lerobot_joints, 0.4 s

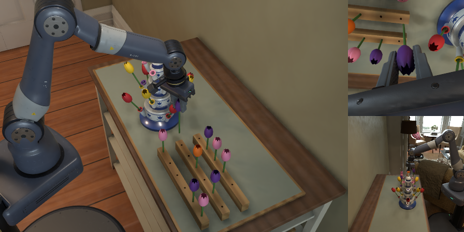R joints 35 32 82 4 59 -36, 466 -269 243, 13 -2 -99, 1 100 -2, 25. Torso joints 549. Base. Camera -223 -837 1075, 54 47 -70, 65 -76 0
{"j1.pos": 35.0, "j2.pos": 31.6, "j3.pos": 82.5, "j4.pos": 3.6, "j5.pos": 59.2, "j6.pos": -36.1, "grip.pos": 22, "t1.pos": 548.7, "forward.pos": 0.0, "left.pos": 0.0, "turn_left.pos": 0.0}

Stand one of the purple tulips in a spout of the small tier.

{"j1.pos": 26.0, "j2.pos": 22.2, "j3.pos": 80.9, "j4.pos": -2.6, "j5.pos": 69.5, "j6.pos": -24.9, "grip.pos": 20, "t1.pos": 548.7, "forward.pos": 0.1, "left.pos": 0.2, "turn_left.pos": 0.0}
